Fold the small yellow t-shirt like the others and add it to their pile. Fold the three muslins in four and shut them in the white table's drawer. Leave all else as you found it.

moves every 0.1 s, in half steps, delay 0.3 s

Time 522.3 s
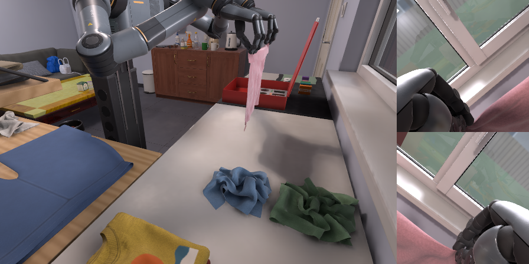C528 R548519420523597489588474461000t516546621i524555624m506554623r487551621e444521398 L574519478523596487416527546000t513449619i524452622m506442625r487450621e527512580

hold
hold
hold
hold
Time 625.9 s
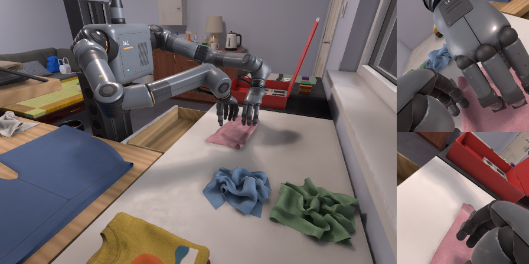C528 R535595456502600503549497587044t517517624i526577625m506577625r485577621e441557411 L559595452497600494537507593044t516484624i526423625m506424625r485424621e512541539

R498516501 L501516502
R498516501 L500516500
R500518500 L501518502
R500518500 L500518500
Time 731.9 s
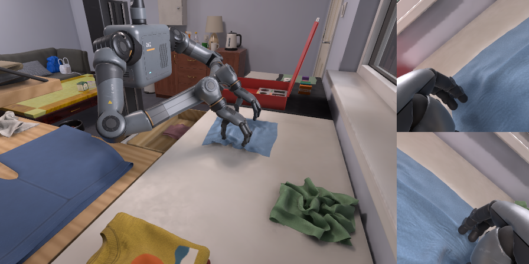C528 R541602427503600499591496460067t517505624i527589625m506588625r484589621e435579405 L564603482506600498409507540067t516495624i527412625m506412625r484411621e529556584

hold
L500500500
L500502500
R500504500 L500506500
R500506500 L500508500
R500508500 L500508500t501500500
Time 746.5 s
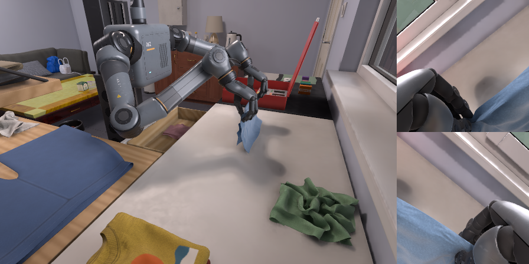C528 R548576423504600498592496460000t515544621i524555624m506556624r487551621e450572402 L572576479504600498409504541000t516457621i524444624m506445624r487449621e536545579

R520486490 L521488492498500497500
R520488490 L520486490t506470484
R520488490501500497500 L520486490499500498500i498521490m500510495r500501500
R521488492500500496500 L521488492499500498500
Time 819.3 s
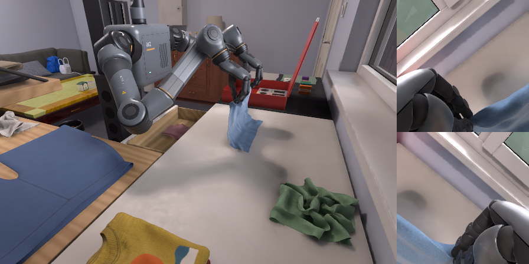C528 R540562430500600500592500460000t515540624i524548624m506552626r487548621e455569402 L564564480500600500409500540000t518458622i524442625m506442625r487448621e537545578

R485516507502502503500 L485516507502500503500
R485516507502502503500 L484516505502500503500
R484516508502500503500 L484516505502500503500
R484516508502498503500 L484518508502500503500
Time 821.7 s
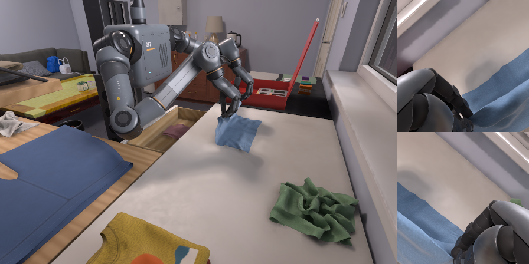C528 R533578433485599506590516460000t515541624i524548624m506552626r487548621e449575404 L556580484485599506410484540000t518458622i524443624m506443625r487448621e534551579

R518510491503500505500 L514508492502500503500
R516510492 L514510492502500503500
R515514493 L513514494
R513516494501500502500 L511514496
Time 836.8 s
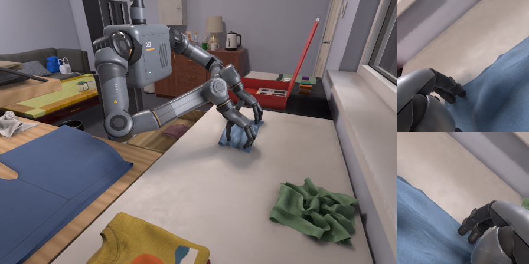C528 R545603427496600502592504460059t517510624i527587625m506586624r484583621e442579406 L563604479498600501409498540091t516506624i528400625m506397624r483400621e528561579

Rt500497500i500503500m500507501r500504500 L497504502t501508498i500497499m500494500r500496500
hold
Ri500501500m500505500 L498504501t500501499i501495498
Ri500498500 Lt500498500m500500501
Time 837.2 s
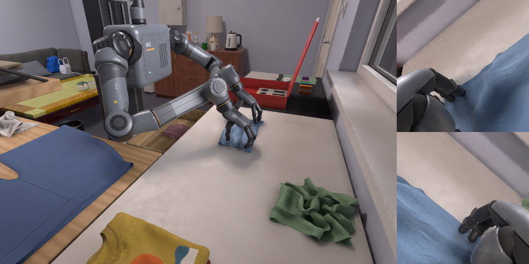C528 R545603427496600502592504460066t516507624i528591625m506589624r484587621e442579406 L562604480498600501409498540096t517510622i528400625m506393624r482396621e528561580

Ri500497500 Li500498499m500501500
Rt501503500m500500501r500496500 Lt500499501m500503500
Rt501509500i500494501m500497501 L502504499m500503500
Rt501514499i499492500m500495500 Lm500504501
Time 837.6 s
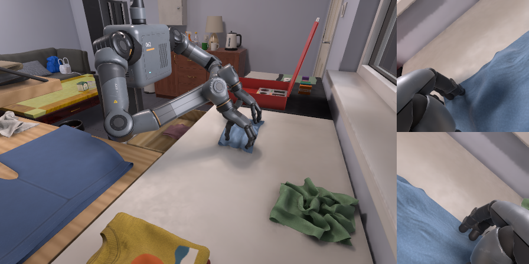C528 R545603427496600502592504460069t516505624i528591624m506591624r484589621e442579406 L562604480498600501408498540096t517512621i529398625m506389624r482394621e528561580

Rt500496500i500499500m500498500r500503500 Lm500504501
Ri500503500 Lm500505501
Lm500505501
Ri500504500m500500501 Lm500505501
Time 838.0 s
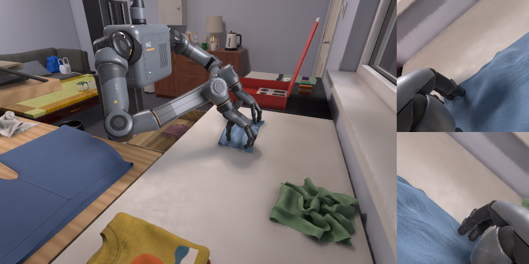C528 R545603427496600502592504460055t517515623i527585625m506589624r484585621e442579406 L562604480499600501408498540096t517512622i529399625m506390624r482394621e528561580

Lm500505501
R497506499t500498500i500505500m500502501r500502500
R496506500
R496508500t500496500i501506500m500505501r500504500 Lm500504501
R494508501i500502500
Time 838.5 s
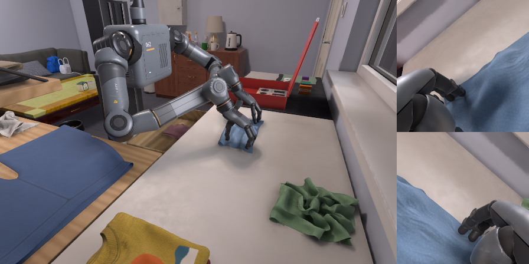C528 R545603427496600502592504460068t517505624i527589625m506589624r484589621e441579406 L562604480499600501409498540096t517512622i529399625m506393624r482394621e528561580

R494508501t500496500i500501500m500506500r500504500
R494508501m500506500
R494508501t500496500i500502500m500507500r500503500
R496506500m500506500
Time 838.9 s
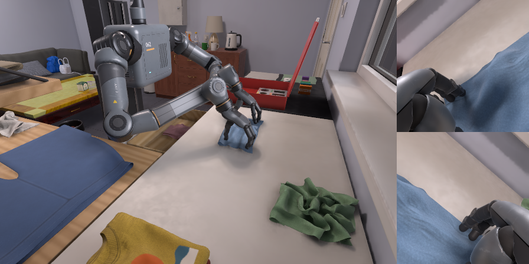C528 R544603427496600502592504460076t517501624i528594625m506593625r483593621e441579406 L562604480499600501409498540096t517512622i529399625m506394625r482394621e528561580

R496506500t500497500i500503500m500507500r500503500
R496506500m500506500
R496506500t500497500i500503500m500507500r500504500
R496506500m500506500
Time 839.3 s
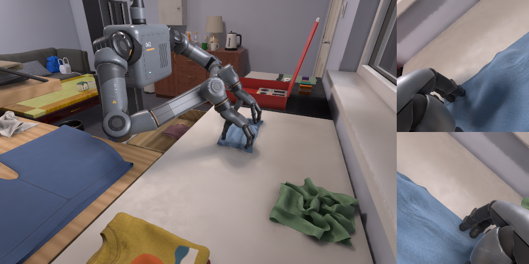C528 R543603427496600502592504460084t517497624i528596625m506598624r483596621e440579406 L562604480499600501409498540096t517512622i529399625m506394625r482394621e528561580

R496506500t500497499i500503500m500506500r500504500 Lm500502501
R495506503
R495506503t500496499i500503499m500505500r500503500
R497506502m500503500
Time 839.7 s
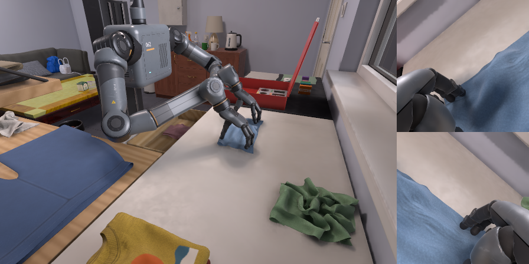C528 R542603428496600502592504460092t516493624i528600625m506604624r483600621e439579406 L562604480499600501408498540096t517512622i529399625m506395625r482394621e528561580

R496506500t501496499i500503499m500503500r500504500
R496506500
R497506502i500502500m500500501 Lm500502500
hold
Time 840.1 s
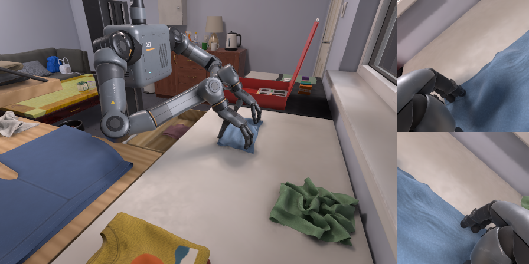C528 R541603428496600502592504460096t516489623i529603624m506609624r482603621e438580406 L562604480499600501408498540096t517512622i529399625m506394625r482394621e528561580

Rm500497501
Rm500496501
Rm500495501 Lm500501501
Rm500494501
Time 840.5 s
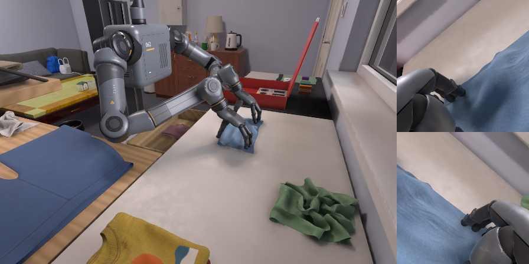C528 R540603429496600501592504460096t517487622i529605624m506609624r482606621e438580406 L562604480499600501408498540096t517512622i529399625m506394625r482394621e528561580

Rm500494501
Rm500494501
Rm500494501 Lm500501500
Rm500494502
Rm500494502
hold
R499502498t500501500i500499500m500493501r500499500 L500500500i500497499m500502500r500501500
R499486498502498503500 L501482502499504503500
R501468497504494502500t500501501m500494501r500498500 L501464502499506503500i500499499m500501500r500502500
R500454496503494501500m500501500 L501454502500506500500t499499500i500498499
R500458496500492500500t500503501i500498501m500502499r500498500 L499456503500510500500t499497501i500499500m500502500r500502500
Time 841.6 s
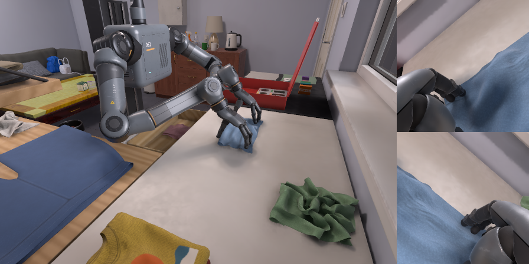C528 R540603428496600502592504460096t517488622i529604624m506603625r482606621e438579406 L562604480498600501409498541096t517512622i529399625m506395624r482394621e528561581

R503474493499480498500 L499470505500520500500t500496501i500499500r500503500
R507488491499470498500i500496501m500499499r500498500 L497486507500530500500t500497501i500499499m500503500
R507494491500468500500t499502501r500498500 L495492508498532501500t500494501m500501500r500502500e499474529
R507494491502468499500t499503500i500497500m500497500 L495494508498534501500t500497500i500501499m500503500r500502500
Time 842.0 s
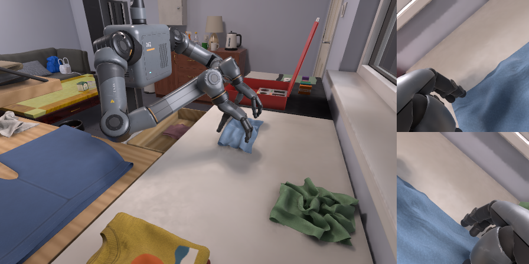C528 R540594428496600502594505467096t517490623i529604624m506602625r482603621e439577403 L562595481498600501412498547095t517510623i528400625m506397624r482397621e530557583

R507494491501466497500t500506501i500499500m500499500r500497500 L495494508499534498500t500496501i500498499m500502500r500503500
R505496490501466497500t500513502i500495501m500497500r500495500 L494494506499534498500t500489502i500502500m500504500r500504500
R505496490501468497500t500502500i500498500 L494494506500534500500t500499500i500498498
R505494490500468500500i500497500m500496500r500496500 L495492508498532501500t500500499m500504500r500503500
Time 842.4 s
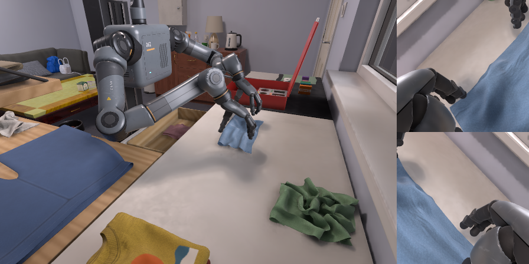C528 R542593426496600501600504491090t517493623i528599625m506600625r483601621e438573400 L561593482498600501427498568086t517504624i528404626m506399624r483400621e529551589

R507494491500466500500t500497498 L495492508498532501500
R507494491501466497500t500505500i500497500m500497500r500497500 L495494508500534500500t500499499i500501499m500504500r500503500
R505496490501468497500t500502500i500499500m500497500 L495494508499534498500t500497500m500502500r500503500
R505496490499468498500t500505501i500499500r500497500 L495494508499532498500t500488501i499508501m500505500r500504500
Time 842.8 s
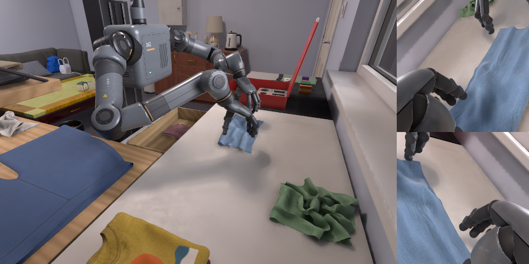C528 R543592424497600500598503517082t517497624i528596625m506596624r483596621e438569396 L560592484499600501446498584081t517501624i528404625m506403624r483404621e529547593

R507494491500466500500t501517501i499492501m500494500 L495494508500532500500t500498500i500502500m500503500r500502500
R509494495502466499500t500503499i500497499m500497500r500497500 L495494503500534500500t500497500i500502500r500503500
R511498503502468499500t500498499i500498499m500498500 L491498493500534500500t500487499i499508500m500505500
R514502512500470500500t499495499i500499499m500498500r500496500 L485502483500532500500t500499499i500504499m500503500r500503500
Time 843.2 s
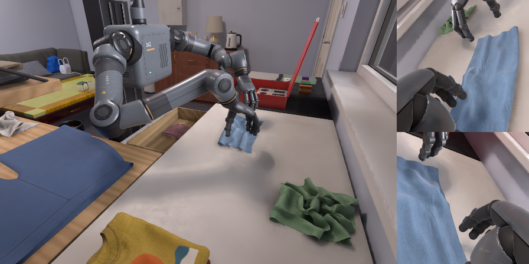C528 R544590422498600500591502542075t517502624i528594625m506593624r483593621e440566394 L559590485500600501469499595070t517495624i528408625m506408624r483407621e529542595

R518504517498470501500t500506500i500497500m500496500 L482502478500532500500t500495500i500503500m500504500
R518504517500468500500t500513500i500494501m500495500r500497500 L482502478500532500500t500495500i500504500m500503500r500502500
R518502517500468500500t500502500i500497500m500499500 L485502479500530500500t500496500i500503500
R518502517500468500500t500507500i499493500m500496500r500497500 L482502478500530500500t500504500i500499500m500500501r500503500
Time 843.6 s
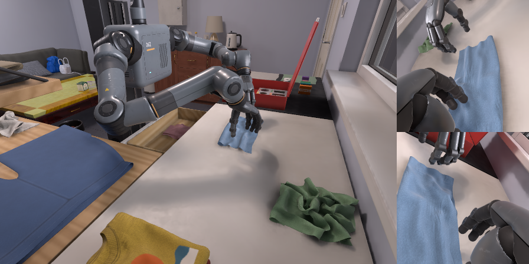C528 R547590423498600500578502563067t517505624i527589625m506589624r484589621e447564394 L556590483500600501495499600060t517489624i527414625m506412624r484410621e531541592

R518502517500470500500t500495500i500500499m500499500 L482500478500532500500i500499500m500501500r500503500e516498469
R518502517500470500500t500497500i500499500m500498500r500498500 L484502477500532500500t500504500i500501500m500502500r500504500
R518502517500468500500i500501500r500498500 L484502477500532500500
R515502514500472500500 L484502482501528502500
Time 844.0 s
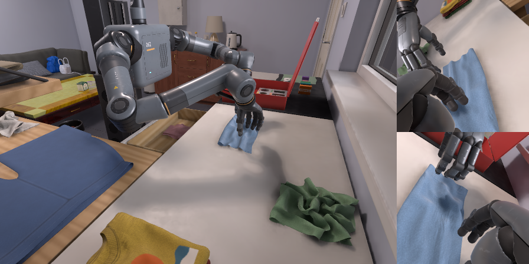C528 R551591427498600499560502580053t517514624i527582625m506585625r484586621e455562396 L552590478500600501519499598057t517488624i527415625m506414625r484413621e534542586

R508500509500484500500 L492500491498516501500
L498500497
R498500501 L500500500500500500500
hold
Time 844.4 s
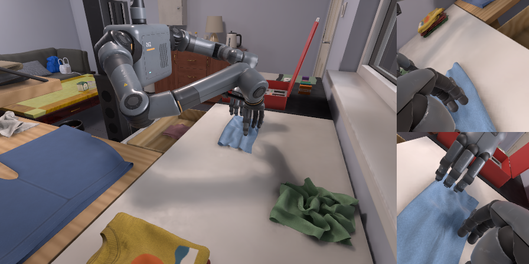C528 R555591430498600499541501591057t517510624i527583625m506584625r484584621e462560398 L549591474500600501540499592058t517491624i527416625m506416625r484416621e537543580

hold
R502500503 L498500497
R509504523m500499500r500499500 L489504478t500498500i500501500m500501500r500501500
R516508542501500497500m500499500 L480508459t500493500i500504500m500502500
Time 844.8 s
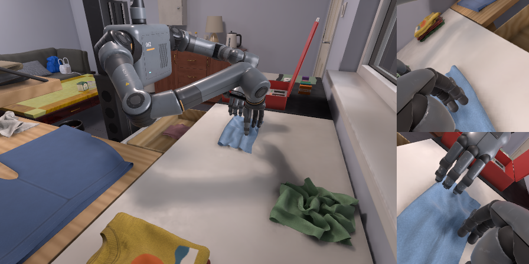C528 R555591430498600499540501592057t517510624i527583625m506584625r484584621e462560398 L549591474500600501541499591058t517491624i527416625m506416625r484416621e537543579

R520508549t500504500i500497500m500499500 L476508449t500498500i500501500m500501500r500501500
R519508551501500497500t500501500i500499500m500499500r500499500 L478510448t500493500i500505500m500503500r500501500
R520508553501500497500t500505500i500497500m500498500 L478510448t500502500i500499500m500501500
R518508550503500498500t500499500i500501500m500499500 L478510452
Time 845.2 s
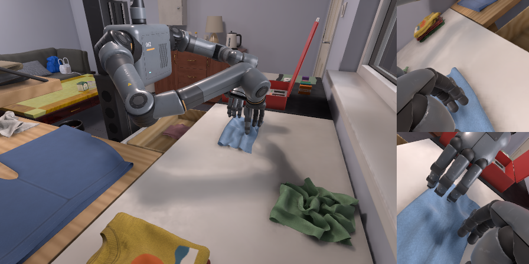C528 R557592436499600499540501592057t517510624i527583625m506583625r484583621e466561401 L546592467500600501541499591052t517487624i527419625m506417625r484417621e538545573

R511514531t500499500 L485514472497498499500
R502520508i500501500 L495522491
R500522500 L497524499
R500522500 L500524500
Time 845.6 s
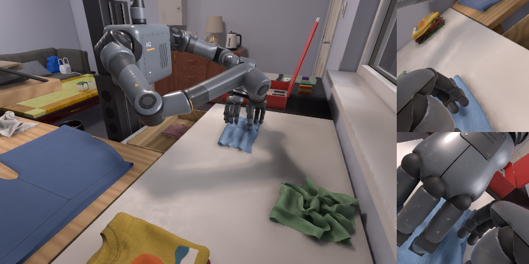C528 R561595447500600501540499592052t517513624i527581625m506582625r484583621e469563405 L542594457500600501540499591052t517487624i527418625m506418625r484417621e539548565

R500524500 L500524500
R499522498 L500524500
hold
R498504501 L500504500
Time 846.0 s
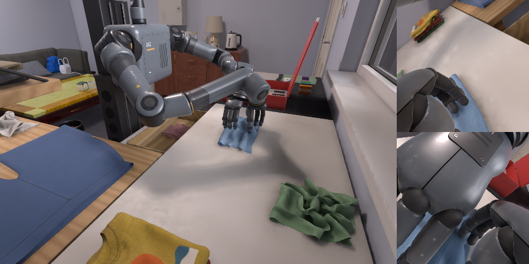C528 R562599447501600501540499591054t517512624i527582625m506582625r484583621e469564406 L541600456500600500540500592053t517488624i527418625m506418625r484417621e538550565

hold
hold
hold
hold
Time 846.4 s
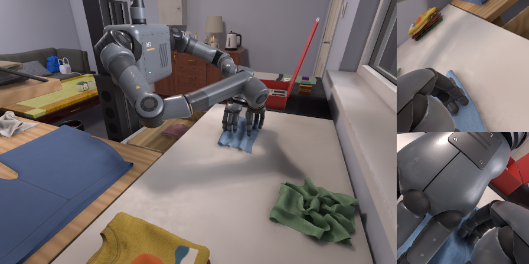C528 R561602447501600501540499591054t517512624i527582625m506582624r484583621e468565407 L541602456500600500540500592053t517488624i527418625m506418625r484417621e538551565

R500498500
L500498500
R500498500
hold
R500498500
hold
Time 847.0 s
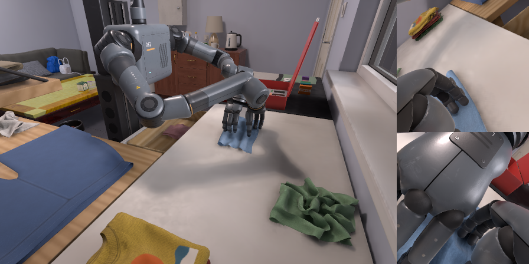C528 R562602447501600501540499591054t517512624i527582625m506582625r484583621e468565407 L541602456500600500540500592053t517488624i527418625m506418625r484417621e538551565

R500502500 L498502501
R500506500 L498506501
R500508500 L500508500
R501506502 L500508500
R501506502 L500508500
R498508501 L500506500
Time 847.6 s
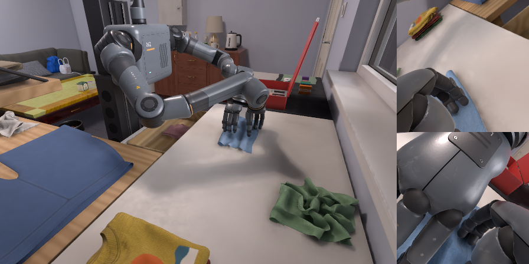C528 R562602447501600501540499591054t517512624i527582625m506582625r484583621e468565407 L541603456500600500540500592053t517488624i527418625m506418625r484417621e538551565

R498508501 L500506500
R499510498 L500508500
L500510500
Rt501501499 L500512500m500499500
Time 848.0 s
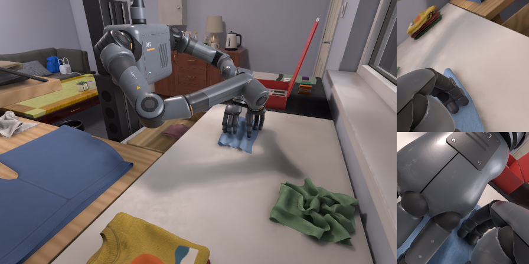C528 R562603448501600501540499591054t516511624i527582625m506582625r484583621e468565407 L541605456500600500540500592053t517488624i527418625m506418625r484417621e537552565

hold
L501510502
Rt501501500 Lm500498500
L501508502
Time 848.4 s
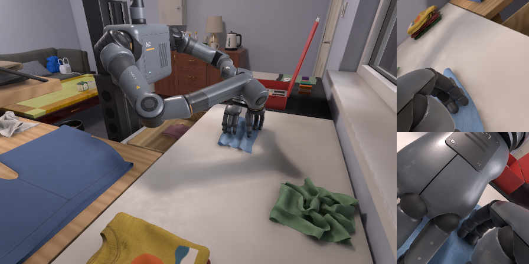C528 R562603447501600500540499591054t516511623i527582625m506582624r484583621e468565407 L541605456501600500540500592054t517489624i527418625m506419624r484417621e537552565

R500510500
hold
Rt501502501 Lm500499501
Rm500501501 Lt500500499
hold
R499510498
Lt500499500
Rm500501500
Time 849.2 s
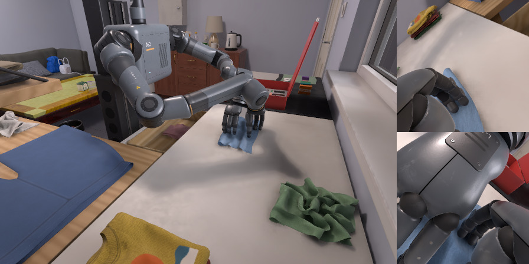C528 R562603448501600500540499591054t517511624i527582625m506582625r484583621e468565407 L541605456501600500540500592054t517489623i527418625m506418624r484417621e537552565

Rt501502500 L501510502501500502500
hold
Rm500501500
Rt501505500i500498500m500499500r500495500 Lt500495500i500502500m500501500r500505500
R500508500t501513499i499493500m500496500r501494500 Lt501488500i500506500m500503500r501506500
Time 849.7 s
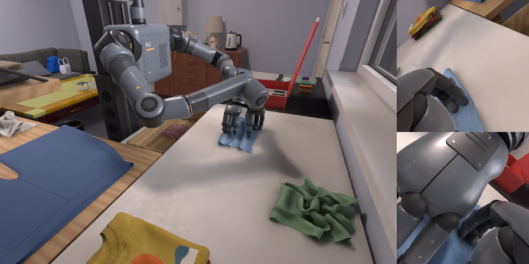C528 R562603447501600500540499591054t517511624i527582625m506582625r484583621e468565407 L541605456500600499540501592054t517489623i527418625m506418625r484417621e537552565

Rt502525496i499486499m500492499 L500508500t502477497i499512499m500507499
R500510500t503536490i498480496m500488497r500496500 L500508500499500503500t503466492i499519497m500511498r500504500
Rt503529491i499482496m500487498r501493500 Lt503469491i499519496m500512498r500505500
Rt499483503i501508501m500502501r500500499 L502508503500500500500t501485496m500510499r501508500
Rt498473507i501514503m500505503r500500499 Lt500498500i500504499m500505500
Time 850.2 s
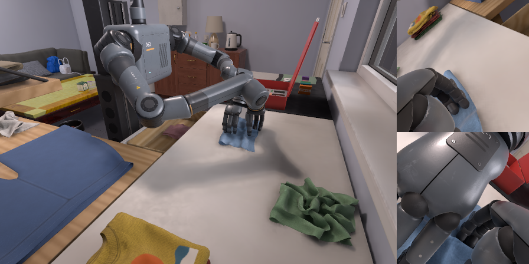C528 R562604448501600501540499592020t518535620i526569624m506574623r485577621e468566407 L541605456499600499540501592024t518468621i526429624m506425623r485423621e537553565

R499506498t498473506i501516503m500507503 L501506502t499511504i500496501m500499501r500501500
Rt499490502i501508502m500502502r500498500 Lt498520506i501491503m500495502r500498500
Rt499494502 Lt498522506i501489503m500494502r500497500
Rt499501501i500495500m500497500r500497500 Lt499514503i501492502m500497502r500500499
